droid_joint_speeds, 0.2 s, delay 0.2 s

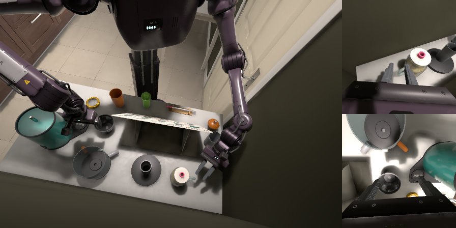R joints 29 94 -73 128 -56 -24 -37, 226 -376 915, -5 -6 -100, -41 -91 8, 100. L joints 30 21 -37 64 -45 -9 -159, 610 30 895, 40 -68 -61, -86 -51 0, 28. Torso joints 860. Base. Camera 610 -202 1606, -40 27 -88, 37 92 11

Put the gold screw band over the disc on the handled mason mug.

[-0.43, 0.34, -0.83, 0.13, 1.51, -0.09, -0.54, 0.09, 0.14, -0.01, -0.43, -0.27, 0.27, 0.30, 0.13, 0.74, 0.000, 0.000, 0.000, 0.00]
